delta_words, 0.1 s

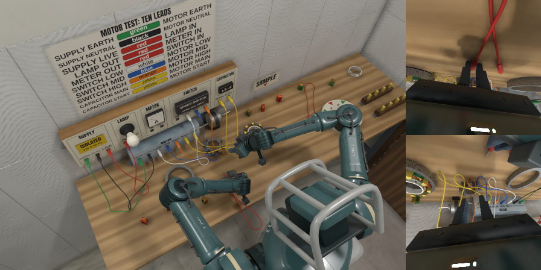R 123 1146 713, -44 83 35, -62 0 -78, 26. L 100 1273 633, -19 81 55, -95 -1 -31, 13. Base. Camera 1288, -1 83 56, 100 1 0

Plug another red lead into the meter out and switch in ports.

L close 13 B500500500
